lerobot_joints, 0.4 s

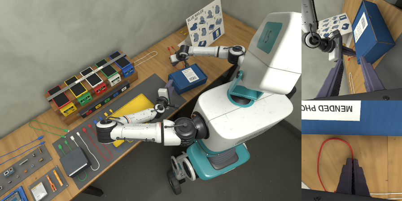R joints 80 7 -100 53 -113 61 -121, 675 -69 25, 42 -3 -91, 6 100 0, 2. L joints 83 67 -125 137 -40 -33 -144, 427 88 151, 68 -67 -30, -42 -2 -91, 40. Torso joints 387. Base. Camera -141 454 1049, 49 -19 -85, -38 -92 -1
{"right_j1.pos": 80.4, "right_j2.pos": 7.3, "right_j3.pos": -100.3, "right_j4.pos": 53.4, "right_j5.pos": -112.9, "right_j6.pos": 60.8, "right_j7.pos": -120.8, "right_grip.pos": 2, "left_j1.pos": 82.8, "left_j2.pos": 67.1, "left_j3.pos": -124.7, "left_j4.pos": 137.5, "left_j5.pos": -39.8, "left_j6.pos": -32.8, "left_j7.pos": -144.1, "left_grip.pos": 31, "t1.pos": 387.1, "forward.pos": 0.0, "left.pos": 0.0, "turn_left.pos": 0.0}

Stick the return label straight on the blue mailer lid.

{"right_j1.pos": 79.6, "right_j2.pos": 5.0, "right_j3.pos": -100.9, "right_j4.pos": 52.2, "right_j5.pos": -114.1, "right_j6.pos": 60.9, "right_j7.pos": -117.8, "right_grip.pos": 3, "left_j1.pos": 82.7, "left_j2.pos": 67.2, "left_j3.pos": -124.7, "left_j4.pos": 137.4, "left_j5.pos": -39.9, "left_j6.pos": -32.7, "left_j7.pos": -144.0, "left_grip.pos": 31, "t1.pos": 387.0, "forward.pos": -0.1, "left.pos": 0.0, "turn_left.pos": 0.0}
